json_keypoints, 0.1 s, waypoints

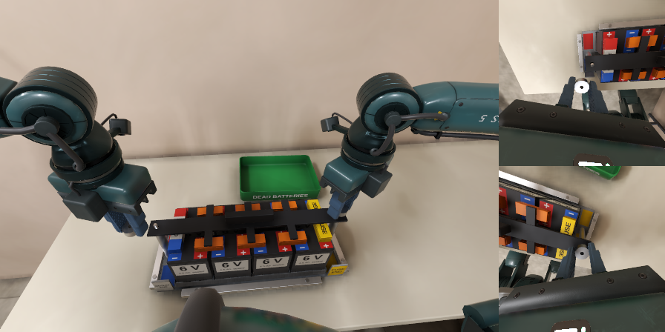R 338 -228 148, 0 0 -100, 42 -91 0, 25. L 345 138 174, 1 1 -100, -37 -93 -1, 25. Base. Head -10 42. Camera 112 -15 486, 73 -13 -67, -17 -98 0
{"right": {"points": [338.3, -228.5, 267.7, 328.4, -207.8, 147.8, 347.1, -248.5, 147.6]}, "left": {"points": [344.0, 137.0, 294.2, 336.3, 117.2, 174.0, 353.1, 159.0, 174.5]}, "base": [0.0, 0.0, 0.000], "head": [-0.175, 0.733]}

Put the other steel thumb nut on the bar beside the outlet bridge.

{"right": {"points": [339.1, -227.6, 267.3, 334.1, -218.9, 147.3, 342.4, -237.1, 147.3]}, "left": {"points": [350.0, 129.0, 297.7, 351.0, 119.5, 177.6, 350.3, 139.7, 177.7]}}
